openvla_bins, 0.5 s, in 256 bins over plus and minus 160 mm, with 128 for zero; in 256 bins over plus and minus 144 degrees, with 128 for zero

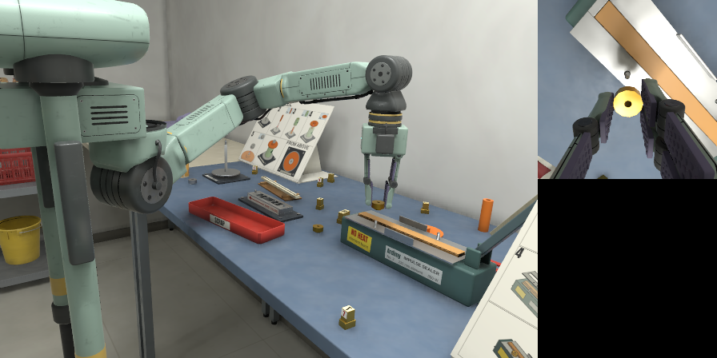R 226 36 843, -1 96 27, 98 6 -17, 24. Base. Camera 1246, 2 -96 -27

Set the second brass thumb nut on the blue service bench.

44 125 165 127 166 138 35 128 128 128
